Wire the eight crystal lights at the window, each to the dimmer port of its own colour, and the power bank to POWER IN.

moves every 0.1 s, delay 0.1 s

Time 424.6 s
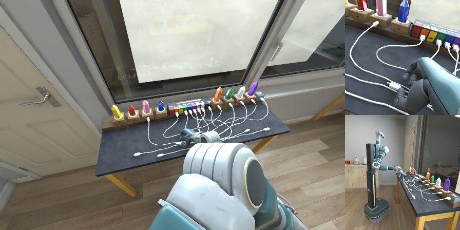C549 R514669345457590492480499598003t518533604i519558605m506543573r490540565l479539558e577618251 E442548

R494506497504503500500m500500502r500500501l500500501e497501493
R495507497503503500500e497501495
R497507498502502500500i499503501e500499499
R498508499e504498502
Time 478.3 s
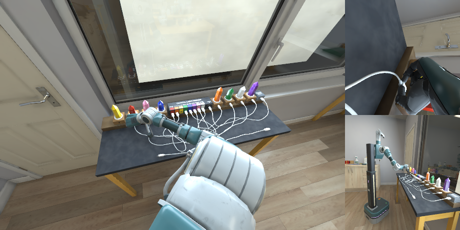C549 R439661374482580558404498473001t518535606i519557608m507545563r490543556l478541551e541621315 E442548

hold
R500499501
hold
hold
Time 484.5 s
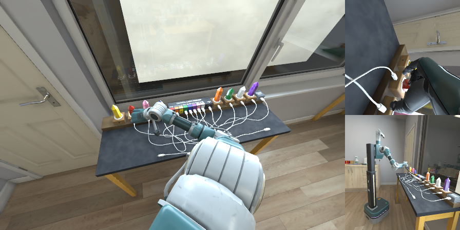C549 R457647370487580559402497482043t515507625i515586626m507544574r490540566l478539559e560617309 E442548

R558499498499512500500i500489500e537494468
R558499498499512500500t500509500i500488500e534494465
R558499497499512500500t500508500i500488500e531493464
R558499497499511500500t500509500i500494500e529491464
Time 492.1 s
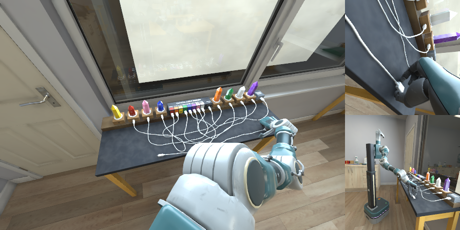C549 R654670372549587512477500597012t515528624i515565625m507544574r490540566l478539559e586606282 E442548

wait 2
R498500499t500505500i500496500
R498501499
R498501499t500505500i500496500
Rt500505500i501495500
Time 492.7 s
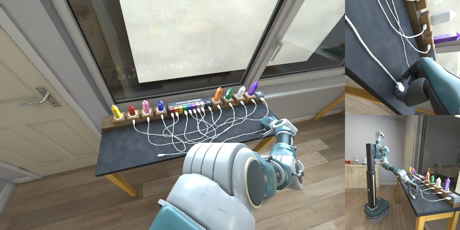C549 R654670372549586512476500597007t515532624i515564626m507544574r490540566l478539559e587606283 E442548

Ri501494500
Rt500501499i500497499
Rt501506497i502492497m500499499r500500499l501500499
Rt501513495i502487495m500500497r500500497l501500497
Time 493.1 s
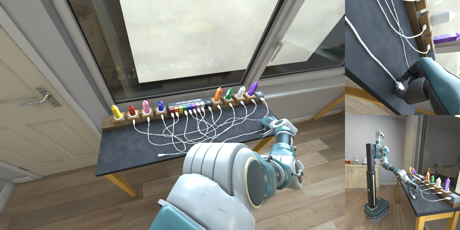C549 R654670372549586512476500597005t515533624i515563626m507544574r490540566l478539559e587606283 E442548

Rt502515495i503484494
Rt501514496m500500497r500500497l500500497
Rm500500497r500500497l500500498
R498496499m500500497r500500497l500500498
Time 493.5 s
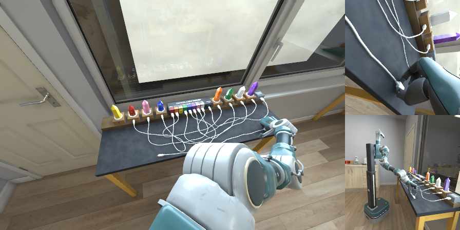C549 R654670372549586512476500597003t515535624i516561625m507544570r490540562l479540556e586606283 E442548

R497486501m500500497r500500497l501501498
R495473506500496499500t502512496i502488496m500500497r500500497l501501498
R492464511500489499500t501508498i501492498m500500497l500501498
R488459516500483500500t501506499i500494499m500500497r500501498
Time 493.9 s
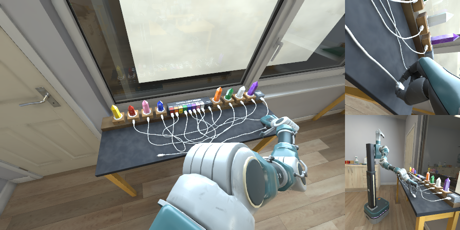C549 R653664373549586513473500596003t515534624i516561625m507544566r490540559l479540553e589604280 E442548

R483457521500481500500t501506498m500501498l500501499
R478459524500480500500r499501499
R474461524499480500500i501493498r499502499
R470464524499480500500
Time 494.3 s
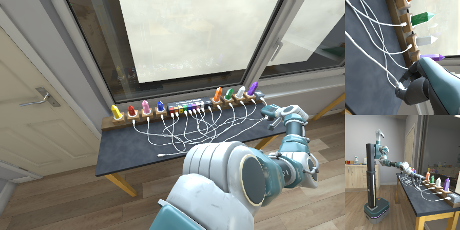C549 R646648382544586526448500586004t515534624i515562626m507545564r490541557l479541552e592597284 E442548

R467466523500480500500
R463470521500480500500
R460472520500480499500
R457476517500480499500e496496518
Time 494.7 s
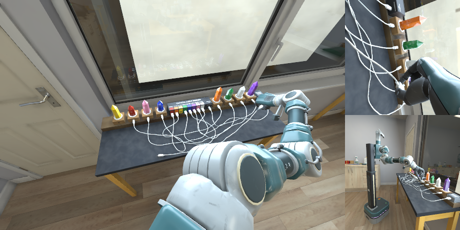C549 R630633392534586539424501565005t515534624i515562625m507545564r490543557l479542552e593592289 E442548

R454478514500480500500e492502518
R452482511500480501500
R450485508500480501500t500508498i501492498
R449489505500480500500t501510497i502490497
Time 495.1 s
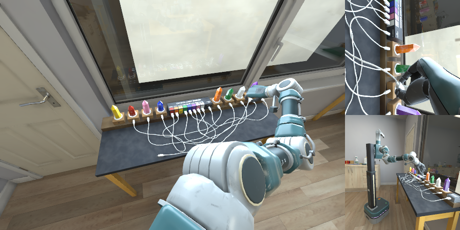C549 R614627397524585546410501545005t515534624i515562625m507545564r490543557l479542552e591594294 E442548

R448491502500480501500t501511497i502489496m500500499r500500499l500500499
R448494499500479501500t501513496i502487495
R448496497501479501500t502514495i502486495
R447498495501480501500t502515495i502486495r500501499
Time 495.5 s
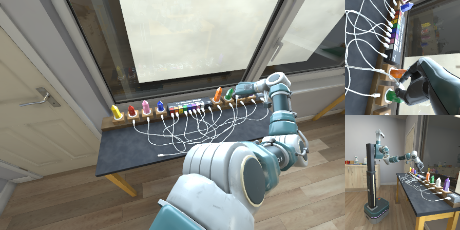C549 R594623397510585552402501518004t515534624i516561625m507545563r490542556l478542551e589596295 E442548

R448500492500480501500
R448501490500480501500
R449502490500479500500
R448504490501483500500e495505504
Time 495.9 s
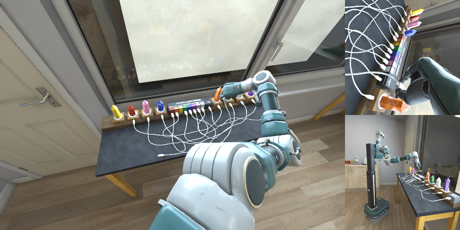C549 R573623394495584553401500490004t515534624i516561625m507545563r490543556l478542551e587599296 E442548

R446507490500490501500e495508499
R446510488500496501500t501513496i502487496
R446513488t501515495i502486495
R447516488
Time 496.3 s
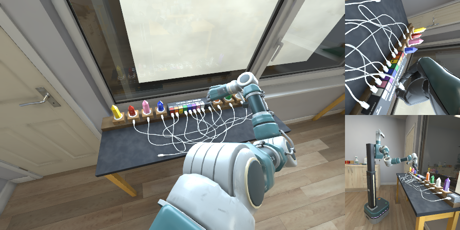C549 R552626390488584553403500477004t515534624i515561625m507545563r490543556l478542551e585603294 E442548

R448519488t502515495
R451523489
R453528490500499501500
R460533492
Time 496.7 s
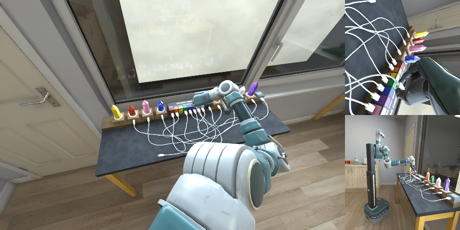C549 R530637385488584552403500477004t515534624i515561625m507545563r490543556l478542551e581609292 E442548

R468537494
R478537497
R485535501
R492528505
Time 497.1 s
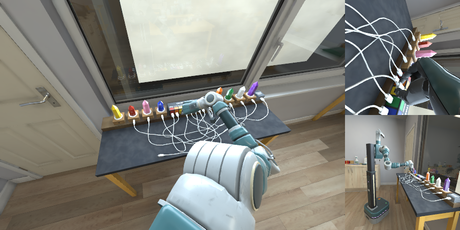C549 R520651384487584552403500477004t515534624i515561625m507545563r490543556l478542551e576615291 E442548

R495521507t501510497i501490497
R498512506t501506499i501494499
R499505503501500500500r500500501
Rm500500501l500500501
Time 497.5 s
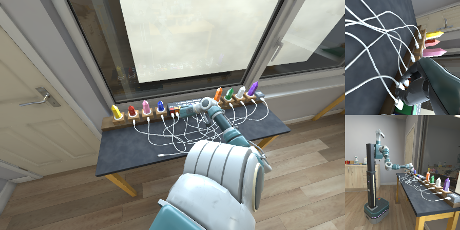C549 R519658387487584552403500477005t515534624i515562626m507545563r490543556l478542551e573617293 E442548

hold
hold
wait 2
R500500498
R501500498
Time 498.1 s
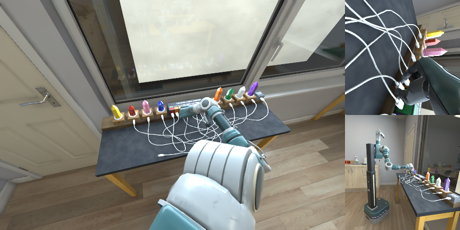C549 R519658387487584553403500477005t515534624i516562626m507545564r490543557l478542552e573617293 E442548

hold
hold
hold
R499499503498499501500
R498498506496499501500
